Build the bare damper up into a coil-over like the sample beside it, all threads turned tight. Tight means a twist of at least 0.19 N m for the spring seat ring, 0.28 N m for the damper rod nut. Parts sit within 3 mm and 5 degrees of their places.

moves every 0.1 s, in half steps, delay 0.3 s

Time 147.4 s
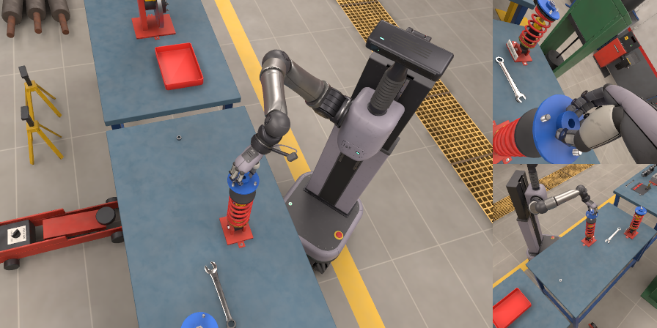C556 R518743399500600500421500439026t513520604i519558605m503560605r490553602e539711488

hold
hold
R503498501
R504502500
R504506500
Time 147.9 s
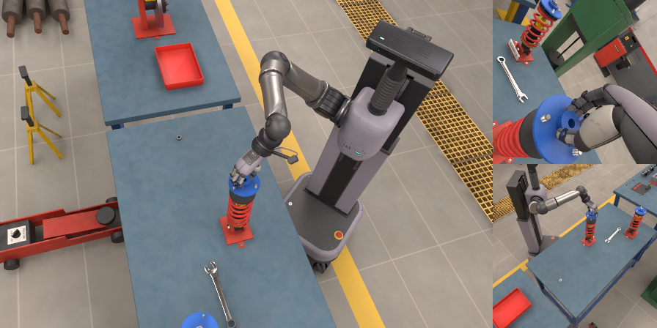C556 R518744399500600500421500439026t513520604i519558605m503560605r490553602e538712488

R504508500
R503508501
R503510501
R503510501
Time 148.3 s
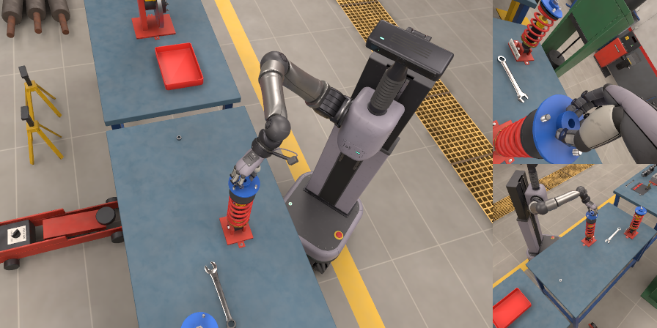C556 R518746398500600500421500439026t513520604i519558605m503560605r490553602e538712488

R503510501
R504508500
R505508502
R505510502
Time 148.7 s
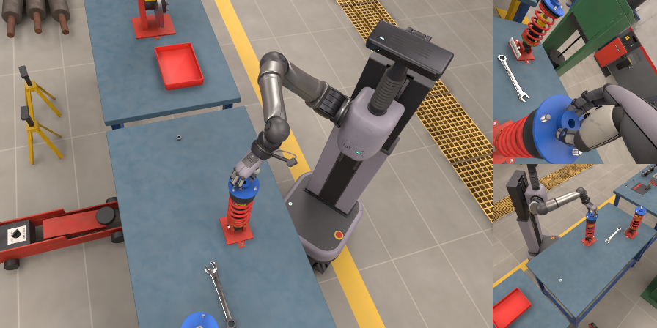C556 R518748399500600500421500439026t513520604i519558605m503560605r490553602e537713489

R503510501
R503510501
R503508501
R504508500
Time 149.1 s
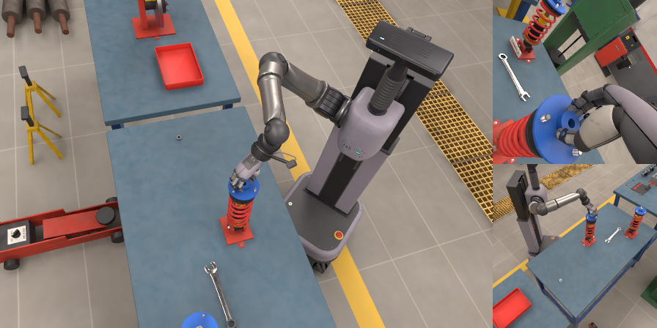C556 R518751399500600500421500439026t513520604i519558605m503560605r490553602e537714489

R503508501
R503510501
R503510501
R503510501t502527490i498484495m501488496r500498499
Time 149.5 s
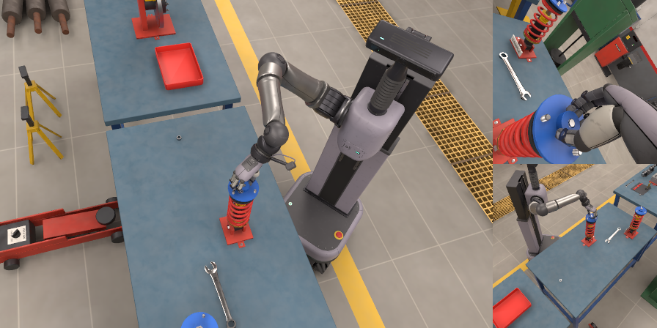C556 R518753399500600500421500439026t513520604i519558605m503560605r490553602e537714489

R504510500
R504506500
hold
R503502501
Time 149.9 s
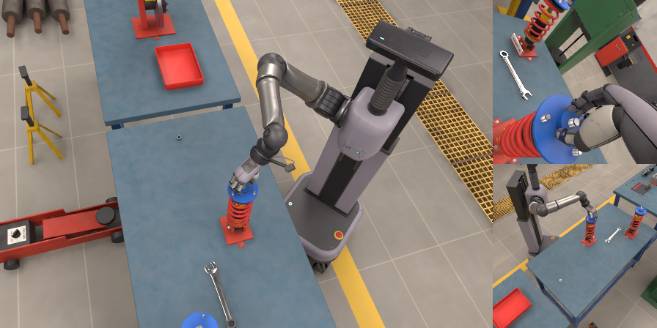C556 R518755399500600500421500439026t513520604i518558605m503560605r490553602e536715489

R502496499
hold
hold
hold
hold
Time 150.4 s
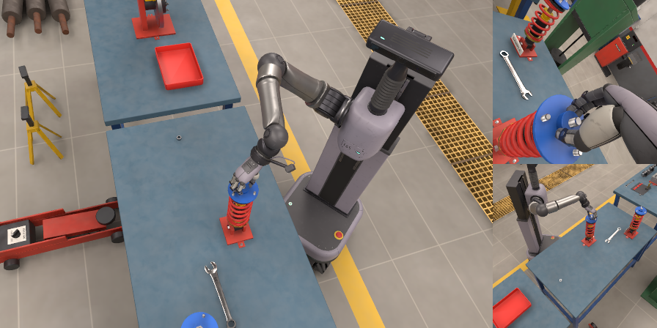C556 R519755399500600500421500439026t513520604i518558605m503560605r489553602e536715489

hold
R503500501t501521494i499488497m501491497
Rt500507498i499496499m500497499r500499500
R503498501t500499500i500501500m500501500r500501500
Rt500498500i500502500m500502500r500503500
Rt500497500i500503500m500503500r500504500
Rt500496500i500504500m500504500r500505500
Rt500491500i500509500m501509500r500512500
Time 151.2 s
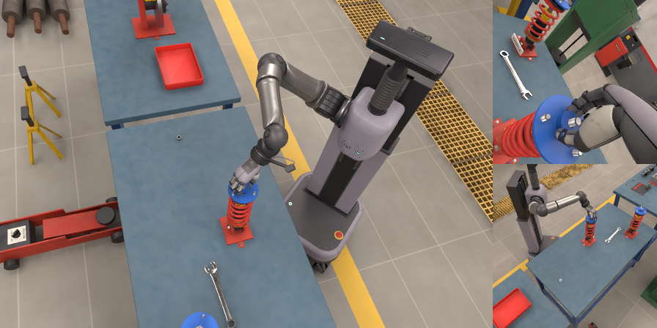C556 R519755399499600500421499439029t513519604i518559605m502561606r489553602e536715489

Rt500494500i500506500m501510500r500511500
Rm501509499r500509500
Rm501507499
Rt500501500
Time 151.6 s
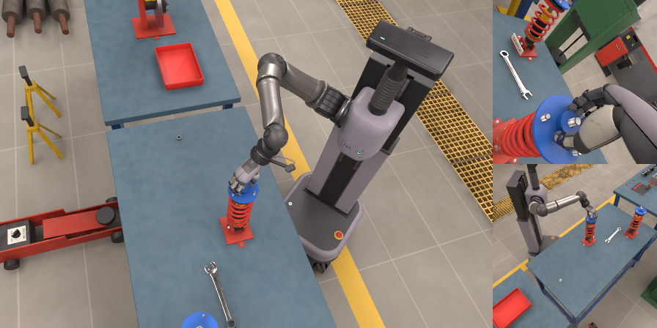C556 R519755399500600500421500439041t513512605i518566606m503566605r489562602e536715489

hold
Rm500501500
Rm500498501
Rm500496501
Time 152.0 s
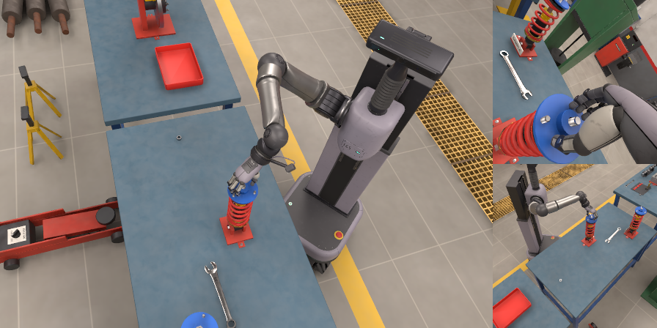C556 R519755399500600500421499439047t513511604i518568606m504573604r489568602e536715489

R503494501m500494501
R503488501
R503476501
R502466499
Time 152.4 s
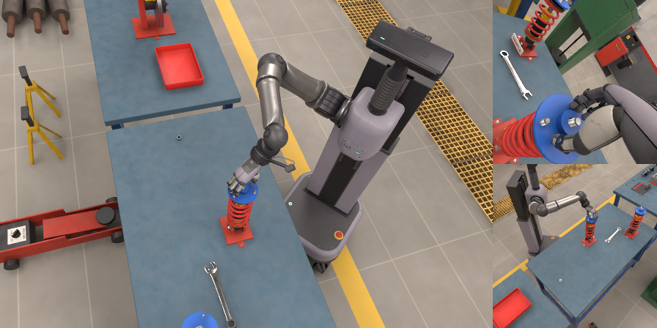C556 R519755399500600500421500439046t513511604i518568606m504573605r489568602e536715489

R502460499
R502458499
R503466501
R504474500
